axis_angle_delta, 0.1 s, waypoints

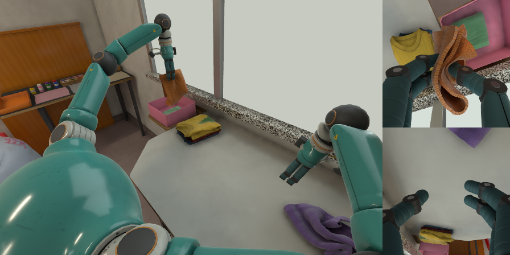R 581 -263 134, 7 33 -94, -99 -9 -10, 49, tips 0 -33 145, 12 32 146, -12 33 146. L 599 387 283, 0 0 -100, 46 89 0, 5, tips 0 11 144, 12 -11 146, -12 -12 146. Base. Camera 105 -405 598, 50 66 -56, 77 -64 -8

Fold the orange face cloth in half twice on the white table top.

right position: 0.1 0.1 0.0; rotation: -0.96 0.27 -0.05 0.8; gripper: 4.9; thumb: 0.0 0.1 0.0; index: 0.0 -0.1 0.0; middle: 0.0 0.0 0.0
left position: -0.1 -1.1 -0.1; rotation: -0.12 0.06 -0.99 3.4; gripper: 0.0; thumb: 0.0 -1.0 -0.4; index: 0.0 0.7 -0.3; middle: 0.0 0.6 -0.3
base: 0.0 0.0 0.0
